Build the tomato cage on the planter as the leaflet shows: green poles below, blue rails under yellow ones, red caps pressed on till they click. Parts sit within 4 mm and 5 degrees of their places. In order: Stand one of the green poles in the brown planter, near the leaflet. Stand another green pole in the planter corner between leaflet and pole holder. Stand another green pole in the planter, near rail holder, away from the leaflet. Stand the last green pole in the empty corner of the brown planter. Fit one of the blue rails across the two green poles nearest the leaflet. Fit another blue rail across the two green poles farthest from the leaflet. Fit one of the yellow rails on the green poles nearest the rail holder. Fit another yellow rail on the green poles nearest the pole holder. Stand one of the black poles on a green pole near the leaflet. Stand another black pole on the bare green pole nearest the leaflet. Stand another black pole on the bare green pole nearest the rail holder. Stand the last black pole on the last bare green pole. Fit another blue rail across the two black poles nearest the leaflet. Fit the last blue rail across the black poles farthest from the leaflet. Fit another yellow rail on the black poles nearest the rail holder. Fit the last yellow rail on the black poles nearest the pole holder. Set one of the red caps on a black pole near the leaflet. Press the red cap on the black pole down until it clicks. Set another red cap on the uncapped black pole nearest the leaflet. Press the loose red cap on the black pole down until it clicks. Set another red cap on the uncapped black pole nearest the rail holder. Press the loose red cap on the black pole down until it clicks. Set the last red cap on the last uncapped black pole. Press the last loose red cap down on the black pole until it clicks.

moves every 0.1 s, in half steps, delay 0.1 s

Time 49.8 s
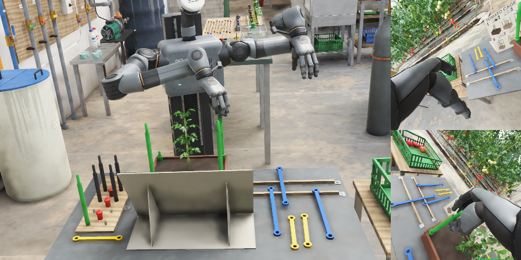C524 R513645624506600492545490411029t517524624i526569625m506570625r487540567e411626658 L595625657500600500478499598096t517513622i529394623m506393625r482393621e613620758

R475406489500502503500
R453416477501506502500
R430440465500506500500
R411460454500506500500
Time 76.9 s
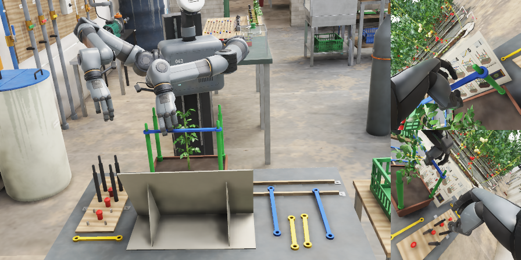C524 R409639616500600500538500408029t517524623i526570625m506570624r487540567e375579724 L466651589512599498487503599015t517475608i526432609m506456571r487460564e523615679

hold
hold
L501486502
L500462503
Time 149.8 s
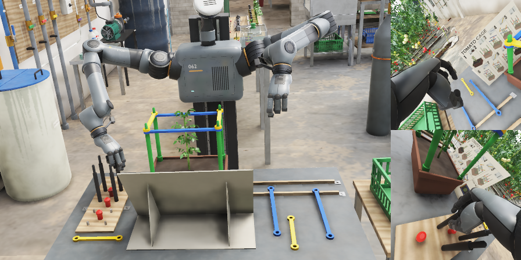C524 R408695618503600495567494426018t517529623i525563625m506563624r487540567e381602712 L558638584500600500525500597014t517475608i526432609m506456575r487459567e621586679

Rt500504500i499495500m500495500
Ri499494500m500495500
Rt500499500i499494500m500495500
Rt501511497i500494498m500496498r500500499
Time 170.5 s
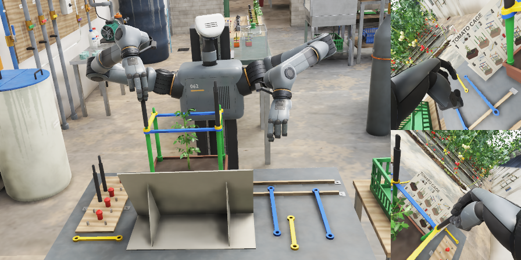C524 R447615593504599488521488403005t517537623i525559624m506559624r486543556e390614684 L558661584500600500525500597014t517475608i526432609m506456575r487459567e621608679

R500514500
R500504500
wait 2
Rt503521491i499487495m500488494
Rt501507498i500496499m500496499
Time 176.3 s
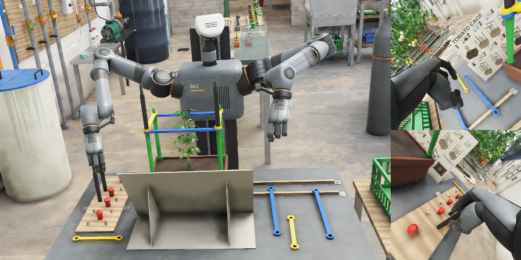C524 R392695620501600493521493402019t517528623i525563625m506565624r487540566e387616730 L558661584500600500525500597014t517475608i526432609m506456575r487459567e621608679

Rt500503500i499494499m500495500
Rt500504500i499494499m500495500
Rt500504500i499494500m500495500
Rt500499500i500501500m500495500
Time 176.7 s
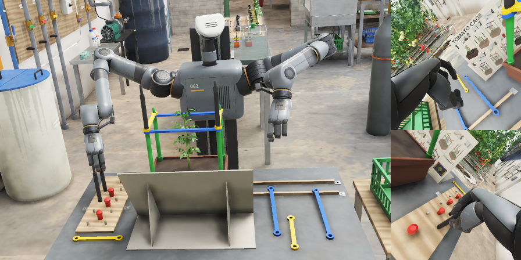C524 R392695620501600493521493402010t517531624i524556624m506559625r487540566e387616730 L558661584500600500525500597014t517475608i526432609m506456575r487459567e621608679

Rt500505499i500498499m500498499
Rt502518494i499493496m500494496r500500498
R498490501t503525491i499489496m500492495r500500497
R500478500t502522492m500491495
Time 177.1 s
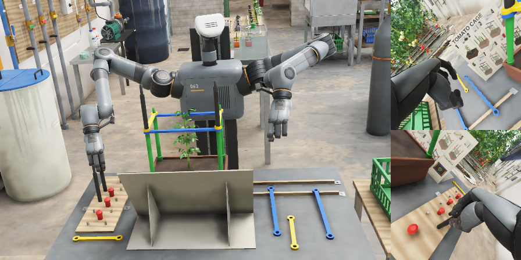C524 R392695620501600493521493402006t517534623i524555624m506558624r487540565e387616730 L558661584500600500525500597014t517475608i526432609m506456575r487459567e621608679

R500466500m500489495r500500497
R500462500i499490496r500500497
R500474500
Rr500500497
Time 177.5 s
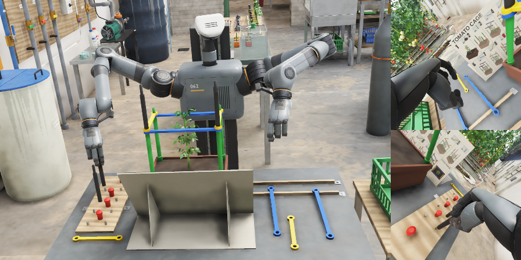C524 R392687620501600493521493402005t517534623i524554624m506558624r487540561e388615732 L558661584500600500525500597014t517475608i526432609m506456575r487459567e621608679

hold
hold
R500480500r500501498
R500458500500498500500e502506512
R503438500500496500500e501508514
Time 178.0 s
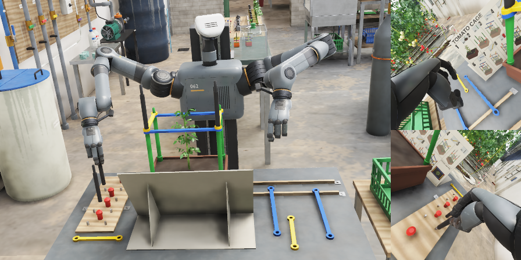C524 R392686620501600493521493402005t517534623i524554624m506558624r487541559e388615733 L558661584500600500525500597014t517475608i526432609m506456575r487459567e621608679

R506424501r500501499
R510408500502496499500
R517400499502494499500
R526396500500494500500t502522492i499490496m500488495r500501499
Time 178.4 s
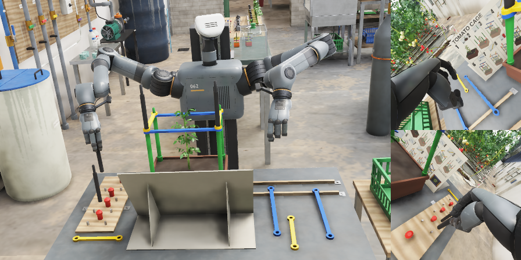C524 R393669620501600493523493403005t517534623i524554624m506558624r487542557e389616736 L558661584500600500525500597014t517475608i526432609m506456575r487459567e621608679

R534398500500496500500t503525490i499488495m500487494
R543402501500496500500t503527488i499486494m500485493
R550406501500494500500t504528487m500484491
R558412501m500484492
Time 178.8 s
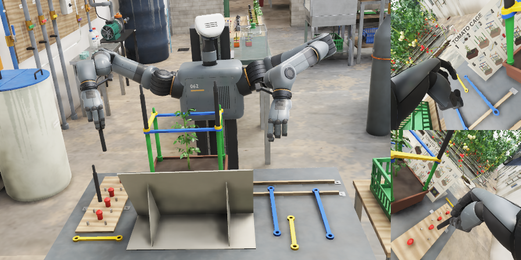C524 R400647620501600493527493404005t517535623i524554624m506558624r486543556e388617735 L558661584500600500525500597014t517475608i526432609m506456575r487459567e621608679

R564416502502496499500
R572424503502494499500
R579428502500494500500
R582436502500496500500
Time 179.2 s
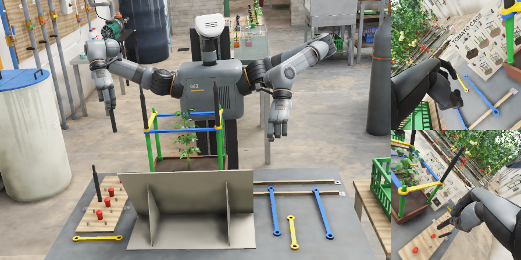C524 R415629621502600493530493405004t517535623i524554624m506558624r486543556e386616728 L558661584500600500525500597014t517475608i526432609m506456575r487459567e621608679

R585438503500496500500
R588442503500496500500
R591446503499496498500
R593450503499494498500
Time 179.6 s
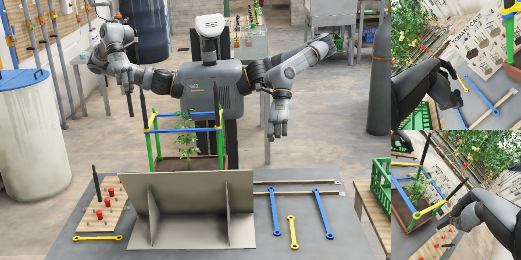C524 R433615621502600493533493406004t517535623i524554624m506558624r486543556e384615714 L558661584500600500525500597014t517475608i526432609m506456575r487459567e621608679

R596452504500494500500e515480420
R598458502500496500500
R599462504500496500500
R600466505500494500500
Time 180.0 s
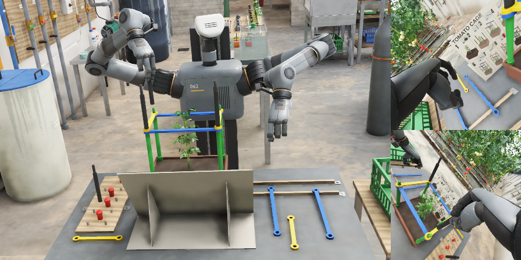C524 R454605622503600493537492407004t517535623i524554624m506558624r486543556e387611697 L558661584500600500525500597014t517475608i526432609m506456575r487459567e621608679

R600470505
R602476504499496498500e550466438
R603480503499494498500e555464444
R605484504e560466448
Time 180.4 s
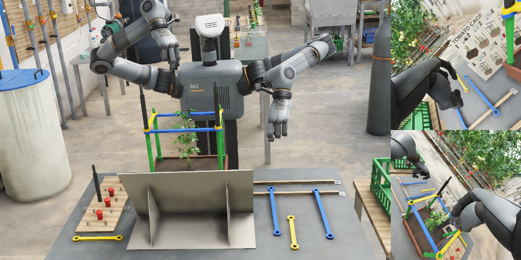C524 R476598623503600493540493409004t517535623i524554624m506558624r486543556e397604681 L558661584500600500525500597014t517475608i526432609m506456575r487459567e621608679

R605490504499496498500e563468451
R605496504499494498500e565472457
R600502505e565474462
R583516504499496498500
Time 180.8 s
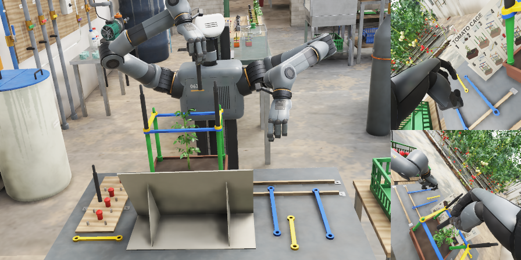C524 R500596624503600493543492410004t517535623i524554624m506558624r486543556e411597669 L558661584500600500525500597014t517475608i526432609m506456575r487459567e621608679

R561530502499496498500t503527488i499486493m500484491
R531540503
R508540501
R497524500
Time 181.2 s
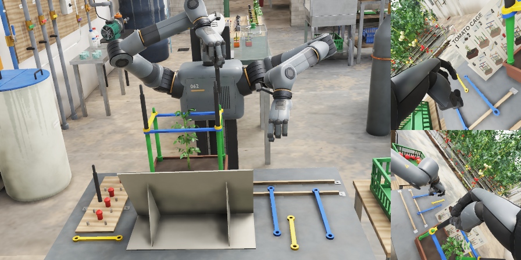C524 R514602624504600493545492411004t517535623i524554624m506558624r486543556e419595664 L558661584500600500525500597014t517475608i526432609m506456575r487459567e621608679

hold
hold
R501500502
hold
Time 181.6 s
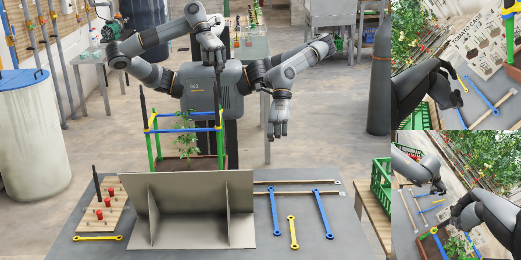C524 R514605624504600493545492411004t517535623i524554624m506558624r486543556e418597664 L558661584500600500525500597014t517475608i526432609m506456575r487459567e621608679

hold
R498516501500498503500
R500532500
R500532500500500503500
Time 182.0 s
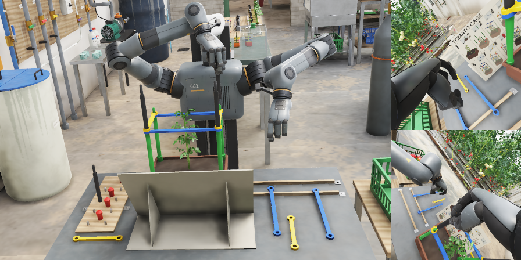C524 R514607624503600493546492412004t517535623i524554624m506558624r486543556e417597664 L558661584500600500525500597014t517475608i526432609m506456575r487459567e621608679

R500524500
R500516500
R500512500
R498512501
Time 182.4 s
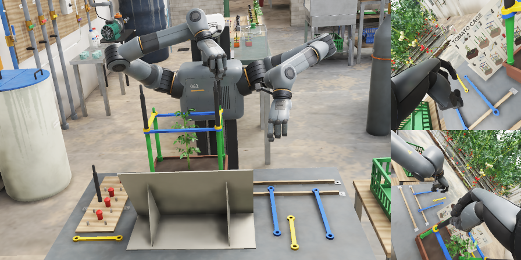C524 R514612624502600492546492412004t517535623i524554624m506558624r486543556e416599663 L558661584500600500525500597014t517475608i526432609m506456575r487459567e621608679

R498510501
R500508500
R500506500
hold
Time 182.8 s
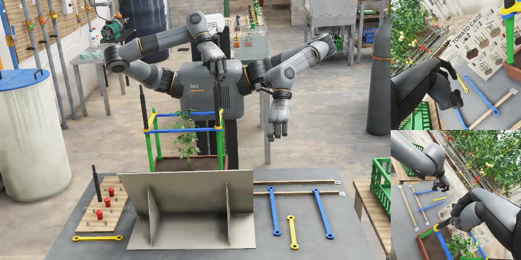C524 R514614624502600493546492412004t517535623i524554624m506558624r486543556e415600663 L558661584500600500525500597014t517475608i526432609m506456575r487459567e621608679

hold
hold
R500512500e495500504
R501522502e493502504
R501516502
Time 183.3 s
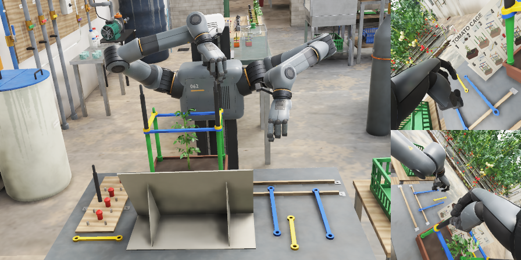C524 R514615624502600493546492412004t517535623i524554624m506558624r486543556e415600663 L558661584500600500525500597014t517475608i526432609m506456575r487459567e621608679

hold
hold
Rt502521492i499490496m500487493
Rt500507498i500496499m500495498
Rt500499500i500501500m500501500
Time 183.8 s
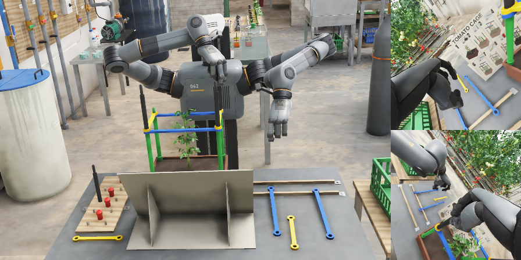C524 R514617624503600492546492412005t517535623i524554624m506558624r486543556e415600663 L558661584500600500525500597014t517475608i526432609m506456575r487459567e621608679

Rt500499500i500501500m500501500
Rt500499500i500502500m500502500
R499502498t500499500i500502500m500502500
Rt500495500i501508500m500505500r500499502
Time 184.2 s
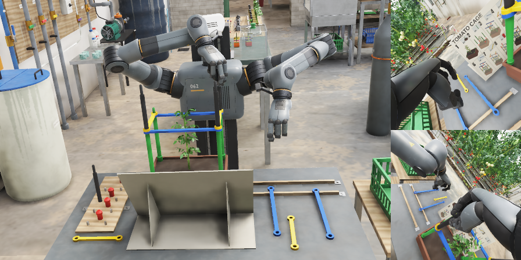C524 R514617624502600493546492412010t517532623i524556624m506561625r486543556e415600663 L558661584500600500525500597014t517475608i526432609m506456575r487459567e621608679

Rt500490500i501514500m500510500r500499505
Rt500492500i501511500m500508500r500499505
Rt500496500m500504500r500499505
Rr500499505
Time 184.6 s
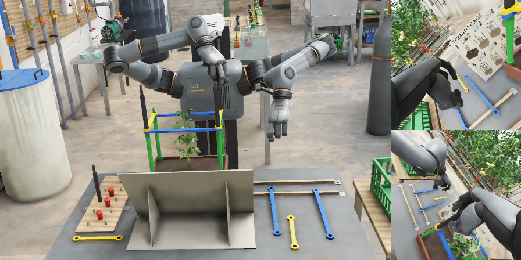C524 R514617624502600493546492412029t517524623i525568624m506570625r487542561e414600663 L558661584500600500525500597014t517475608i526432609m506456575r487459567e621608679

Ri500501501r500499505
hold
hold
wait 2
R500494500
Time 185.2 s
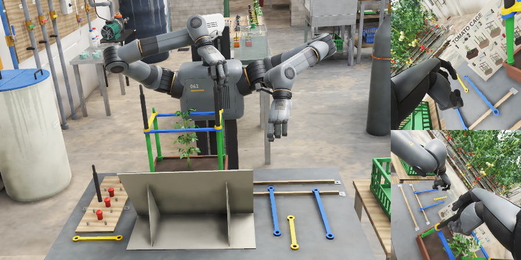C524 R514617624502600493546492412029t517524623i526570625m506570625r487540566e414600663 L558661584500600500525500597014t517475608i526432609m506456575r487459567e621608679

R501474502
R501450502
R500428500
R492418499
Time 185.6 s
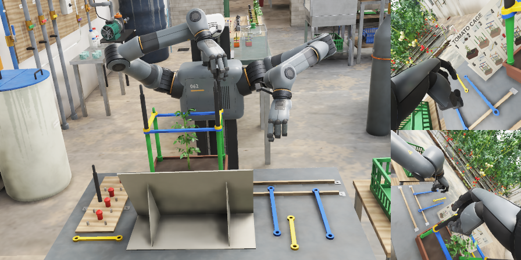C524 R514610624502600493546492412029t517524623i526570625m506570625r487540566e416598663 L558661584500600500525500597014t517475608i526432609m506456575r487459567e621608679

R456448500500502500500
R418488498500504500500e444514536
R397518497500506500500e423528545
R397532497500506500500e421536549
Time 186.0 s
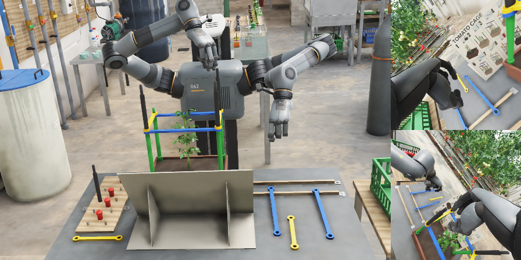C524 R502602624502600492544492411029t517524623i526570625m506570625r487540566e412597667 L559661584500600500525500597014t517475608i526432609m506456575r487459567e621608679

R402540498502504499500e425540557
R402542498503504500500e431540564
R402542498501506502500e440536572
R402544498501506502500
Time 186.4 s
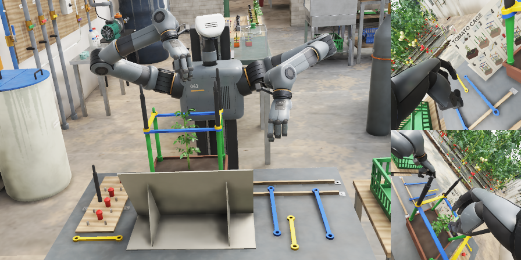C524 R480610623502600493541492409029t517524623i526570625m506570625r487540566e396606680 L558661584500600500525500597014t517475608i526432609m506456575r487459567e621608679

R405544498500506500500
R407544497500506500500
R405546495501506502500
R406548492503506500500
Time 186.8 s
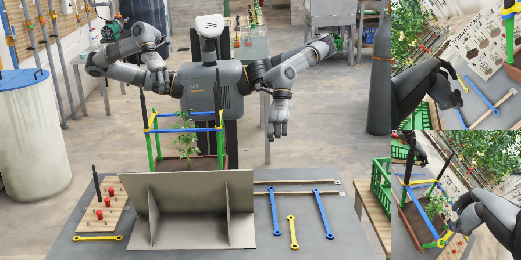C524 R459620623502600492536492407029t517524623i526570625m506570625r487540566e386613699 L558661584500600500525500597014t517475608i526432609m506456575r487459567e621608679

R407550491
R410552488500504500500
R411554483500506500500
R412556482500506500500
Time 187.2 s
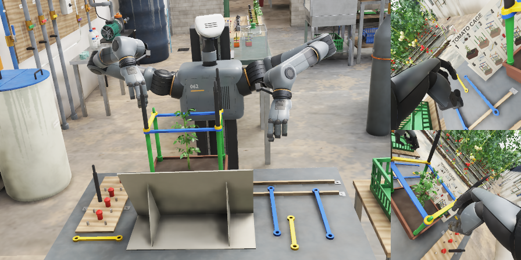C524 R438631620502600493533493406029t517524623i526570625m506570625r487540566e384616718 L558661584500600500525500597014t517475608i526432609m506456575r487459567e621608679

R414558477500506500500
R417560475500506500500
R419562471500506500500
R421564467498506501500
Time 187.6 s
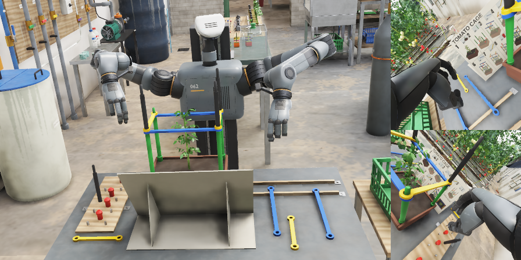C524 R419644615502600493529493405029t517524623i526570625m506570625r487540566e386616726 L558661584500600500525500597014t517475608i526432609m506456575r487459567e621608679

R424566464498506501500
R427570462500506500500
R431572463500506500500
R434574467498506501500
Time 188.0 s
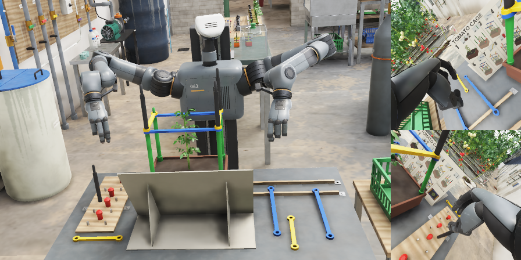C524 R403659607502600493525493403029t517524623i526570625m506570625r487540566e385617724 L558661584500600500525500597014t517475608i526432609m506456575r487459567e621608679

R442580470498506501500
R454584476500506500500
R473584486
R493576495
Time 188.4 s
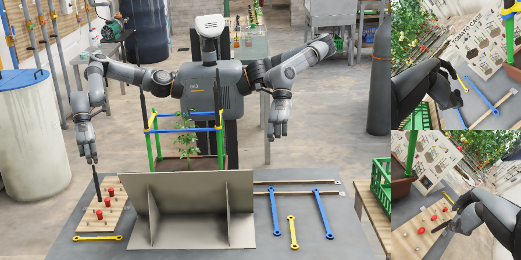C524 R391677601502600493521493402029t517524623i526570625m506570625r487540566e383619718 L558661584500600500525500597014t517475608i526432609m506456575r487459567e621608679

R501562502
R501546502
R500524500
hold
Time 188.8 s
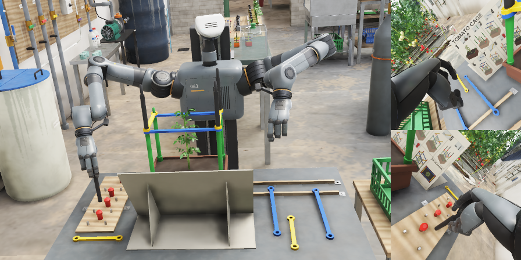C524 R391690601502600493521493402029t517524623i526570625m506570625r487540566e382621715 L558661584500600500525500597014t517475608i526432609m506456575r487459567e621608679

hold
R501498502
hold
R500500500
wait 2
R500518500t500504500i499494499m500495500
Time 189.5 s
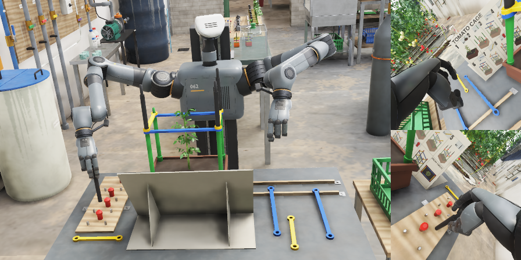C524 R391690601501600493521493402029t517524623i526570625m506570625r487540566e382621715 L558661584500600500525500597014t517475608i526432609m506456575r487459567e621608679

R500534500
R500528500i499494500m500495500
Rt500503500i500496500m500495500
Rt500503500i500496500m500495500
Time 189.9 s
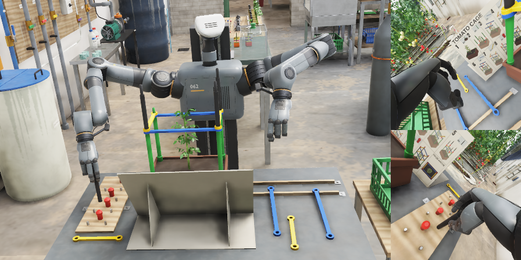C524 R391695601501600493521493402020t517528623i525564624m506565625r487540566e382622714 L558661584500600500525500597014t517475608i526432609m506456575r487459567e621608679

Rt500503500i500495500m500495500
Rt500503500i500496500m500495500
R500500500t500504500i500496500m500495500
Ri500495500m500495500
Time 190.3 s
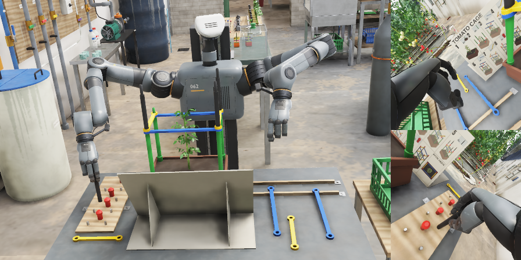C524 R391695601501600493521493402012t517531623i525559625m506559625r487540566e382622714 L558661584500600500525500597014t517475608i526432609m506456575r487459567e621608679

Rt500501500i500499500m500499500
Rt501512497i500495498m500495497r500500499
R500500500t503524491i499490495m500490494r500500497
R500490500t504531486i499485493m500486492
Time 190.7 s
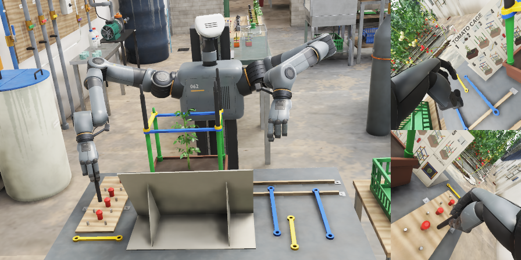C524 R391694601501600493521493402009t517531624i524557625m506557625r487540566e382622714 L558661584500600500525500597014t517475608i526432609m506456575r487459567e621608679

R500478500r500500497
R500466500t503529487i499484493m500485492r500500497
R500462500
R500474500m500484492r500500497
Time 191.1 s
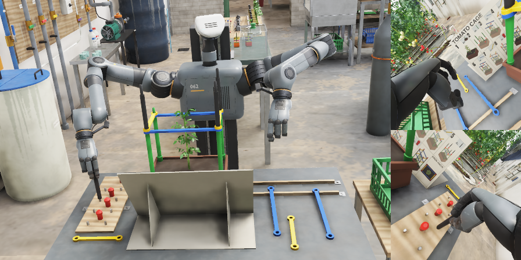C524 R391690601501600493521493402005t517534623i524557624m506556624r487541562e382621715 L558661584500600500525500597014t517475608i526432609m506456575r487459567e621608679

hold
Rr500501497
hold
R503498500
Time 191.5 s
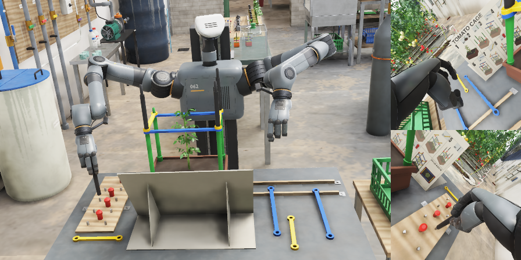C524 R391687601501600493521493402005t517534623i524557624m506556625r487541559e382621715 L558661584500600500525500597014t517475608i526432609m506456575r487459567e621608679

R509484505r500501498
R519468510
R531452516
R541438518
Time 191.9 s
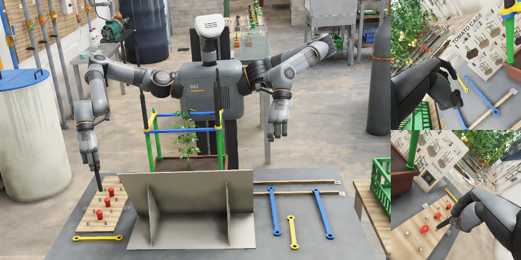C524 R394682603501600493521493402005t517534623i524557624m506556625r486542557e383620717 L558661584500600500525500597014t517475608i526432609m506456575r487459567e621608679

R546426522e506492529
R552418525500500500500
R554414525
R554416525
